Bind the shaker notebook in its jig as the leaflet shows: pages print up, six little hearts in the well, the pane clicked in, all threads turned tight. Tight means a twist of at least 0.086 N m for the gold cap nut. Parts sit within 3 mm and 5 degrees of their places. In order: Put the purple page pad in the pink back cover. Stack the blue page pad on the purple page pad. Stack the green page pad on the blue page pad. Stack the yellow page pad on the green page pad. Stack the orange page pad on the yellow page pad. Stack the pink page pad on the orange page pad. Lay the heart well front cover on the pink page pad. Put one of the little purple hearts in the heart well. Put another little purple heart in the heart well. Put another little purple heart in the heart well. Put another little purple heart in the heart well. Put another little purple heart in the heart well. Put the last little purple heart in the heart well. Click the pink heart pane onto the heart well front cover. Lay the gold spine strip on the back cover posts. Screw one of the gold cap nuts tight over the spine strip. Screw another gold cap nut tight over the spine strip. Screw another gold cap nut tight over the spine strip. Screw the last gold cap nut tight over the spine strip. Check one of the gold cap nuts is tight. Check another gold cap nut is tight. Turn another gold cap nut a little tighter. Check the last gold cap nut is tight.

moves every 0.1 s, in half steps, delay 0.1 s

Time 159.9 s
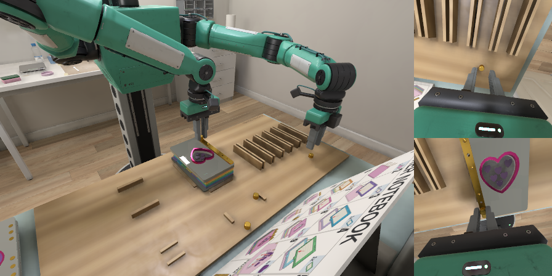C533 R493596400500600500412500452013e418496367 L579599391500600500580500561027e568545486

R499496503502608499500e514472520
R499496503502600499500
R499496503500560500500
R499496503500520500500
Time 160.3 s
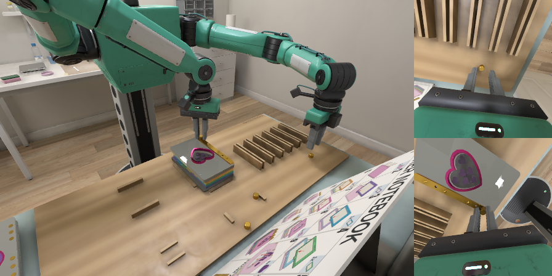C533 R493596401500600501405500532013e420489371 L579599391500600500580500561027e568544486

hold
hold
R499496503500500500510
R499496503500500500509
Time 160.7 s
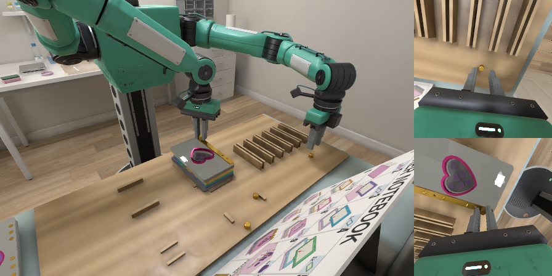C533 R493596401500600500409500540013e421488372 L579599391500600500580500561027e568544486

hold
hold
R496498500500474500500
R496498502500430500500
